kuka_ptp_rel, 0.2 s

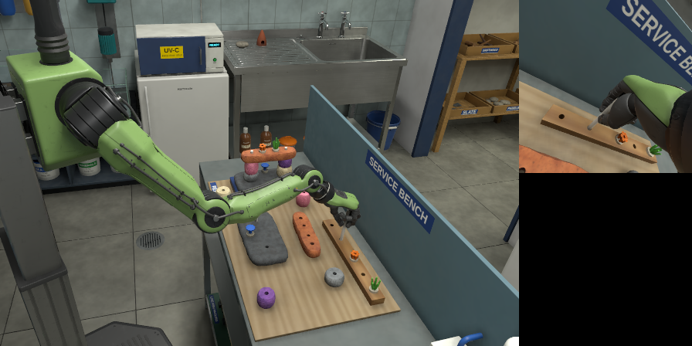R joints 32 21 67 -56 24, 671 -391 960, 15 -8 -98, 87 -47 17, 4, tips 16 38 125, 22 59 126, 4 55 126, -10 34 66. Torso joints 821. Base. Camera -159 -1019 1767, 52 66 -54, 80 -60 4

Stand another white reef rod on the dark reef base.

GRIP(0.0)
SET_thumb({thumb_x -1.3, thumb_y 3.1, thumb_z -0.7})
SET_index({index_x -1.0, index_y -1.1, index_z 0.2})
